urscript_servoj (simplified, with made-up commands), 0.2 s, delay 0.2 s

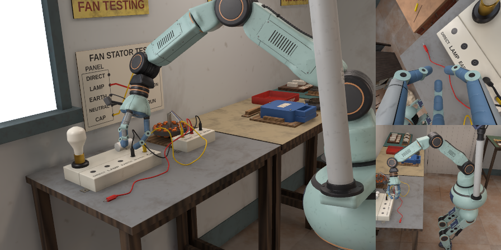R joints -16 38 77 31 59 64, 523 284 127, -12 47 -88, 38 -79 -48, 28, tips 0 -22 147, 19 11 147, -19 11 147. Torso joints 259. Base. Camera -407 1021 517, 65 -71 -28, -74 -67 -5
servoj([-0.2856, 0.6718, 1.3521, 0.5467, 1.0265, 1.1256])
rq_move(204)
set_thumb([0.000, -0.022, 0.147])
set_index([0.019, 0.011, 0.147])
set_middle([-0.019, 0.011, 0.147])
set_torso([0.259])
set_base([0.000, 0.000, 0.0000])

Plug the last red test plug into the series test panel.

servoj([-0.2965, 0.6409, 1.5763, 0.8771, 0.8648, 1.0393])
set_thumb([0.000, -0.022, 0.146])
set_base([0.000, 0.000, 0.0003])
